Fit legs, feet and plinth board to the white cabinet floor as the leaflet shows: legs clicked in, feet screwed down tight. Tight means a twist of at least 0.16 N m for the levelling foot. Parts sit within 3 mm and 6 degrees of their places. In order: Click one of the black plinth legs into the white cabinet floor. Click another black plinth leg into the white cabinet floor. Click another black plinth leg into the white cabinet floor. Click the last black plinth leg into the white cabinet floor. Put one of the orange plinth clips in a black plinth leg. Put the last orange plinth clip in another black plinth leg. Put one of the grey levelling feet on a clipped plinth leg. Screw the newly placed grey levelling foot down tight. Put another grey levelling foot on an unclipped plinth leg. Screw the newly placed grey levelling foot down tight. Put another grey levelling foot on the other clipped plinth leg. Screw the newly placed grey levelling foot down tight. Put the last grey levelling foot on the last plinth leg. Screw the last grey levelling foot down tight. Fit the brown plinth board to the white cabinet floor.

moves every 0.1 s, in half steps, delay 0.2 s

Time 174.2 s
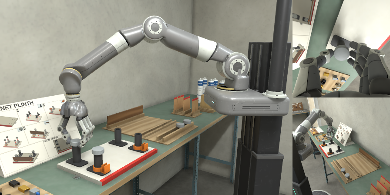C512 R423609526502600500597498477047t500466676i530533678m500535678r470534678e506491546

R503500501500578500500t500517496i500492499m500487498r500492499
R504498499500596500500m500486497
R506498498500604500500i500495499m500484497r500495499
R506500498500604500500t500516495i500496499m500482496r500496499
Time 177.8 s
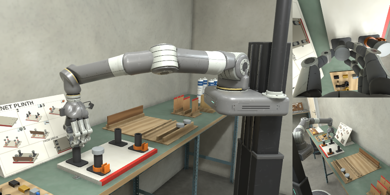C512 R423609527502600499572498431043t500469676i530521676m500535679r470522676e514520499

Ri500501500
R502500499500500500500t500506499m500493499e502506496
R503500501500504500500t500501500i500499500m500500501r500499500e504516492
R503500498500494500500t500499500i500501500m500501500r500501500e503514493
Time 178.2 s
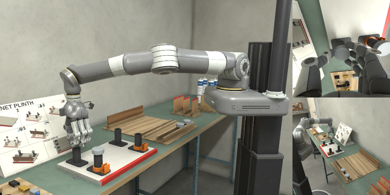C512 R423609527502600499572498431044t500469676i530522676m500535679r470523676e514520498

R502502499500468500500t500498499i500503500m500503499r500502500e500500500
R502500499500438500500t500497499i500505500m500504499r500504500
R499500498499414498500t500493500i500512501m500507500r500511501
R499500498499400498500t500491500i500513501m500505500r500513501
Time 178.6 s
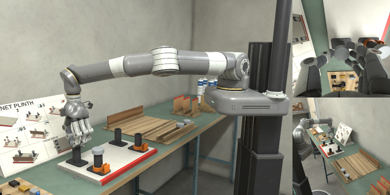C512 R423609527502600499586498449050t500465676i530525676m500538679r470525676e514520498

R497500499500392500500t500493500i500511501m500501499r500511501e500474510
R499498498500390500500t500497500m500498499
R501500497500392500500i500503501r500503501
R501498497500392500500i500502501m500498500e500474507
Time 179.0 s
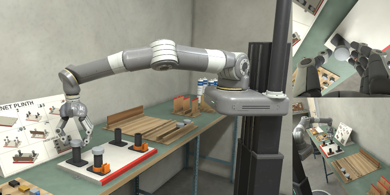C512 R423610526503600501596497528060t500458676i530537677m500541678r470538677e513514501

R502500499500392500500
R502500499500392500500
R502498499500392500500
R502498499500392500500
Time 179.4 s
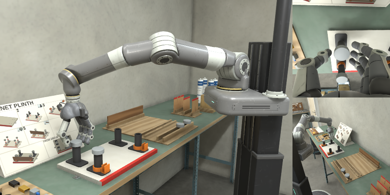C512 R423610526501600502543497590058t500458676i530539678m500539678r470539678e513508504

R503500498500392500500
R503500501500392500500e497470521
R503498501500392500500
R504500502500392500500
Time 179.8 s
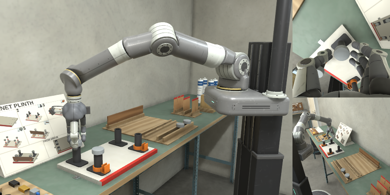C512 R423610525499600502462497592058t500458676i530539678m500539678r470539678e513500508

R503498501500392500500
R501498502500392500500e494478531
R501500502501392497500
R501500502502392499500
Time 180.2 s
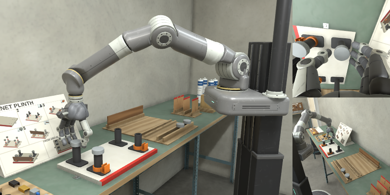C512 R424609526497600501406497533058t500458676i530539678m500539678r470539678e512494515

R499498503500392500500
R501498504500392500500
R501500504500392500500
R499500503499392498500
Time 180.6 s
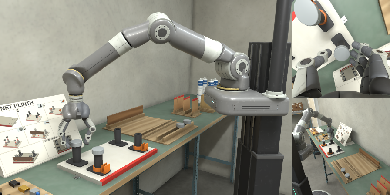C512 R424609526497600499412497452058t500458676i530539678m500539678r470539678e511490524

R499500503499392498500e490500536
R498500501500392500500
R500500500500390500500
R498500501500392500500
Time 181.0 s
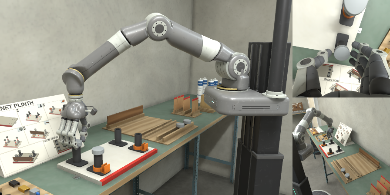C512 R424610526499600498478498403058t500458676i530539678m500539678r470539678e509489532

R497500502500392500500
R498500501500392500500
R499500498500392500500
R497500499500392500500e492510520
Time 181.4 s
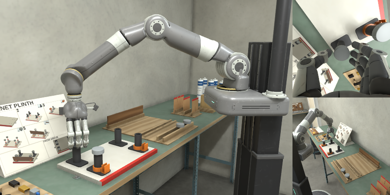C512 R423609527501600498558498419058t500458676i530539678m500539678r470539678e507490540

R497500499500396500500
R499500498500434500500
R500500500500478500500
hold
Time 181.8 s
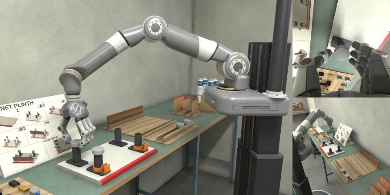C512 R423610527502600499597498476058t500458676i530539678m500539678r470539678e506491544

R500500500500500500500
hold
Rt500503500i500496500m500497500r500497500
R500500500500498500500t500512500i500488500m500488500r500488500
R500500500500494500500t500502500i500499500m500499500r500499500e498502516
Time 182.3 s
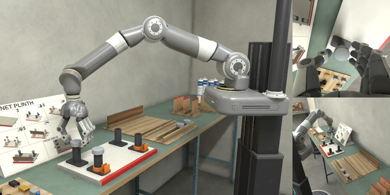C512 R423610527502600500597498477057t500458676i530539678m500539678r470539678e506492544

R500500500500498500500t500510498i500495499m500496499r500495499e498502516
R498500501500508500500t500517495i500493498m500492498r500493498
R500500500500526500500t500525491i500487496m500486496r500487496
R502500499500546500500t500521492r500490497
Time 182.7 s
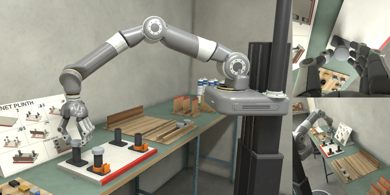C512 R423610527502600500597498477044t500467675i530531678m500535678r470531677e505492546

R504498499500572500500t500523492i500490498m500480496r500490498
R506498498500594500500m500478495
R506498498500602500500
R507498495500604500500t500523492i500498500m500477495
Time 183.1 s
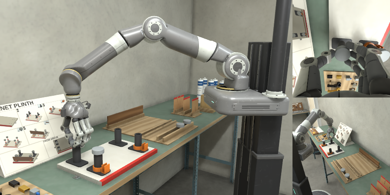C512 R423610527502600498573498431042t500471674i530518674m500536678r470521675e506491543

R507498495501606502500r500495499
R504498495501608502500
R504498495500610500500
R503498493500610500500t500522493e511496456
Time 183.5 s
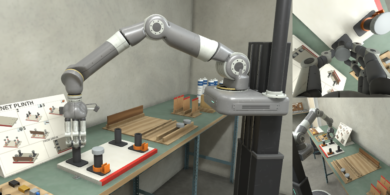C512 R424610527500600498501498400042t500471674i530517675m500536678r470521676e508489538

R500498493500610500500t500521493r500496499
R500498493501608502500t500520493m500478495
R498500494503608501500t500519494i500501500m500479495r500497499
R498500494500610500500t500518494r500498499
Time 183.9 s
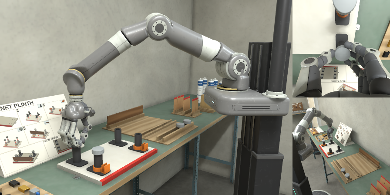C512 R424610527498600498426497432042t500470675i530517675m500536678r470521676e510488529

R497500495500610500500t500517495i500502501m500480496
R495500496500610500500
R496500498500610500500e507522454
R496500498500610500500
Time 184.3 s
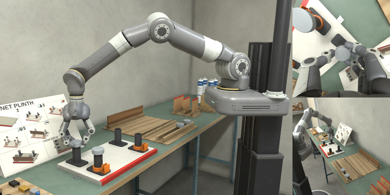C512 R424610526498600500401498510043t500470675i530518675m500536678r470521676e511491521

R496500501500610500500t500516495i500501500m500481496r500499500
R496500501500608500500
R497500502502608499500t500515496i500502500m500482496
R498500504502608499500
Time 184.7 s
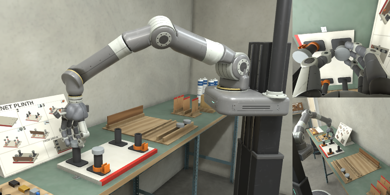C512 R424610525498600502441498581043t500470675i530519675m500536679r470521676e512497512

R498500504500608500500t500514496
R499500506500610500500
R499500506500610500500e503536476
R502500506500608500500
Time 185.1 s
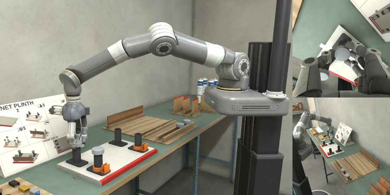C512 R423610525501600502521498598043t500470675i530521676m500536679r470521676e512503507

R502500506500608500500
R503500505500608500500
R503500505500610500500
R503500505500610500500t500514496m500484496r500499500
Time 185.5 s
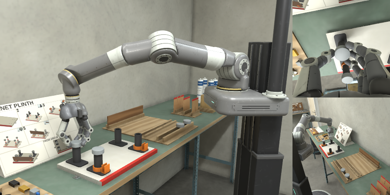C512 R423610526502600501586498551043t500469676i530521676m500535679r470521676e513510503

R503502508500610500500
R505502507500612500500e503534483
R507502507500612500500e505534482
R507502503499598498500t500513496r500501500e505530487
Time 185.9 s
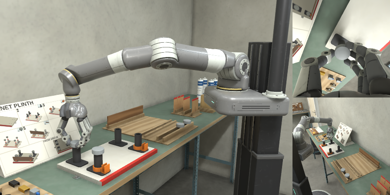C512 R423610526502600500596498471043t500469676i530521676m500536678r470520676e514516500

R507502503499556498500i500501501m500485497
Rt500514496
R506502501500504500500t500515496m500485497
R504502502
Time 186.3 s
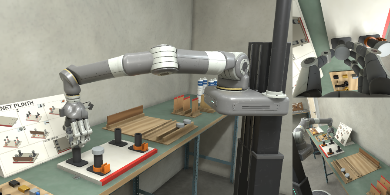C512 R423610526502600498573498432043t500469676i530522676m500535678r470521676e514520498

hold
R506502501500502500500t500509497m500490498
R507502503500506500500t500502500m500497500e503510493
R506502501500508500500t500499500i500501500m500501500r500501500e502522492
Rt500498500i500503500m500502500r500503500
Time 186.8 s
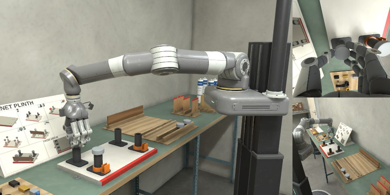C512 R423610526501600498573498431043t500469676i530522676m500535678r470521676e514521498

Rt500497500i500504500m500504500r500504500
Rt500495500i500508501m500505500r500508501
Rt500486499i500518501m500513499r500518501
Rt500478499i500526501m500519499r500526501
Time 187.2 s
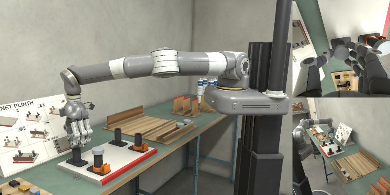C512 R423610527501600498571498429050t500465676i530525677m500538679r470524676e515523497

Rt500482500i500523501m500516500r500523501
Rm500507500r500515501
Rm500501500
Rm500498500
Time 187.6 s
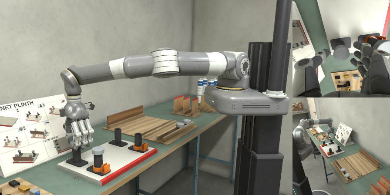C512 R423610526501600498571498429086t500446676i530550678m500556678r470550678e515523497

R501490502
R501478502i500501500m500499500
R507462507500496500500
R518448516500488500500
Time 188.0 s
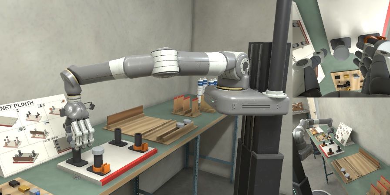C512 R423609527501600498571498429088t500444676i530554678m500555678r470554678e515522497

R535456534500474500500
R554478551500460500500
R571494568500448500500
R582498577500438500500
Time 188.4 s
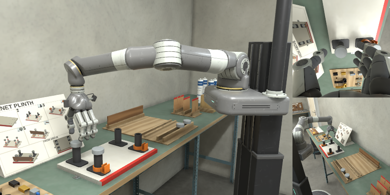C512 R429600532501600498580498440088t500444676i530554678m500555678r470554678e518511494

R589498585500434500500
R591498588500434500500
R591500588502434499500
R591500588502432499500e508438533
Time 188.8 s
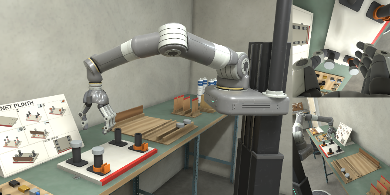C512 R448599550500600498599499484088t500444676i530554678m500555678r470554678e522496496

R590500586502432499500
R591500588502434499500
R591498588500434500500
R591498588500432500500
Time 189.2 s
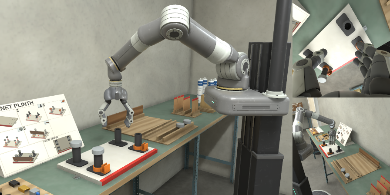C512 R468600569500600499594500535088t500444676i530554678m500555678r470554678e524481505

R591498588502432499500
R590500586502434499500
R590500586500434500500
R590500586500434500500
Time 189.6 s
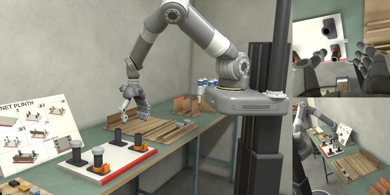C512 R488600588500600499563501577088t500444676i530554678m500555678r470554678e525467524

R591498588502434499500
R590498586502432499500
R589500585502434499500
R588500583500436500500e529478592
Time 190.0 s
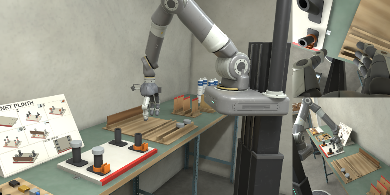C512 R508600608500600500517500599088t500444676i530554678m500555678r470554678e530457547

R586498580500436500500
R585500578502438499500
R583500579502440499500
R583500579500438500500
